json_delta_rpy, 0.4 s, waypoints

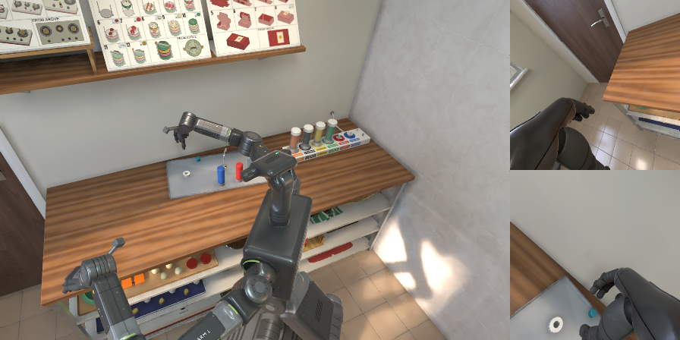R 641 -472 1052, 0 0 -100, 76 -65 0, 50, tips 15 14 124, 24 79 125, 6 80 125, -10 40 66, -22 39 60. L 512 343 1108, 0 0 -100, -100 0 0, 96, tips 15 12 123, 21 -106 124, 4 -106 125, -13 -107 122, -28 -104 102. Base. Camera -82 646 2064, 20 -71 -68, -95 -31 4

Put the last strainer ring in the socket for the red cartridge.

{"right": {"position": {"x": -3.1, "y": -5.1, "z": -0.8}, "rotation": {"roll": 0.3, "pitch": -0.1, "yaw": 0.0}, "grip": 0.53, "thumb": {"thumb_x": 0.1, "thumb_y": -0.5, "thumb_z": 0.0}, "index": {"index_x": -0.1, "index_y": -0.6, "index_z": 0.0}, "middle": {"middle_x": 0.0, "middle_y": 0.5, "middle_z": 0.5}, "ring": {"ring_x": -0.1, "ring_y": 0.0, "ring_z": -0.9}, "little": {"little_x": 0.2, "little_y": -0.1, "little_z": 0.0}}, "left": {"position": {"x": -2.9, "y": -5.6, "z": 2.8}, "rotation": {"roll": 0.3, "pitch": -0.1, "yaw": 0.0}}}
